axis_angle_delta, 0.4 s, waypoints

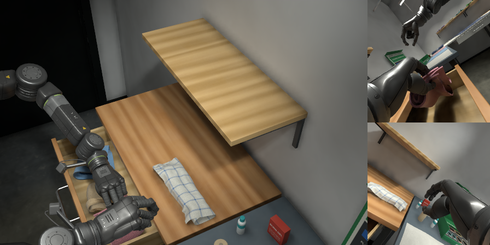R 510 -374 960, 67 8 -74, 74 8 67, 22, tips 15 28 124, 23 66 125, 6 66 125, -10 40 66, -21 39 60. L 468 -212 794, 4 -67 -74, -4 74 -67, 8, tips 19 -32 125, 24 -56 127, 5 -54 127, -10 -43 56, -22 -42 51. Base. Camera 348 -911 1771, 32 66 -68, 89 -45 -1

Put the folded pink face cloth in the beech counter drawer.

right position: 0.0 0.0 0.0; rotation: -0.08 -1.00 0.05 0.1; thumb: 0.0 0.0 0.0; index: 0.0 0.0 0.0; middle: 0.0 0.0 0.0; ring: 0.0 0.0 0.0; little: 0.1 0.0 -0.1
left position: 0.0 -3.8 -3.0; rotation: 1.00 0.00 -0.02 2.0; gripper: 0.0; thumb: -0.2 -2.2 -0.7; index: -0.3 1.3 -0.6; middle: 0.0 1.1 -0.6; ring: 0.0 0.0 0.0; little: 0.1 0.1 0.1
